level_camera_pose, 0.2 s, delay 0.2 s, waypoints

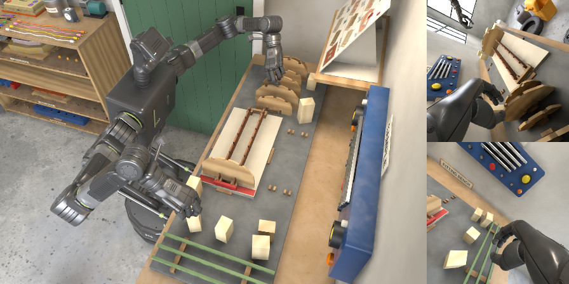R -136 830 464, 3 100 -1, 93 -3 -37, 16, tips 15 32 124, 24 62 125, 7 62 125, -10 40 66, -21 39 60. L 198 908 1089, 39 91 -16, 37 0 93, 18, tips 15 -31 124, 24 -63 126, 6 -63 125, -10 -40 66, -22 -39 60. Base. Camera 1071, -6 76 65, 100 8 0
R466708366503600499593497463016t500500500i500500500m500500500r500500500l500500500 L549727522539591484537500593018t500500500i500500500m500500500r500500500l500500500 B500500500

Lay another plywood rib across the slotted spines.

R466708366503600499593497463015m500499500r500501499l500500499 L549728522539591485537500593017r500500499l501499499 B499500500
